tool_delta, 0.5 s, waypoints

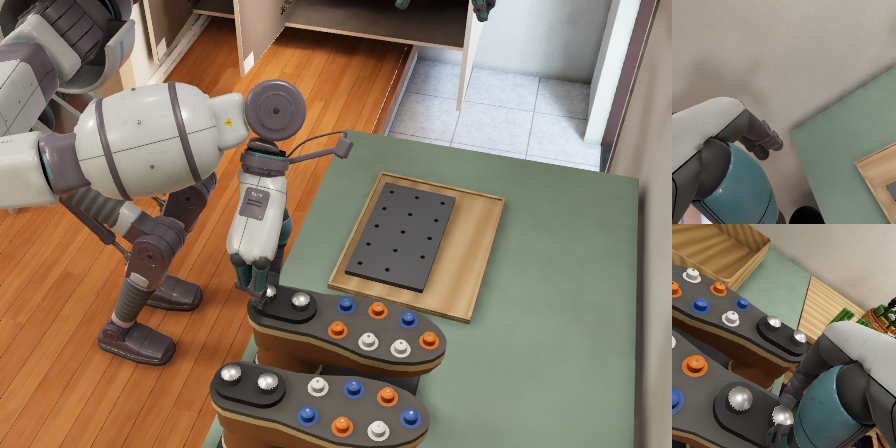R -99 855 773, 1 100 0, -33 0 -94, 7, tips 21 39 153, 23 78 154, 9 56 78. L 187 706 1304, 0 100 0, -97 0 26, 119, tips 22 14 152, 30 -130 154, 6 -130 154. Base. Camera 1052, 0 69 73, 100 0 0

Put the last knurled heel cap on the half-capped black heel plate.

R499503498500500486503t500497500i500502500m500500500 L500500500500500500500 B500500500
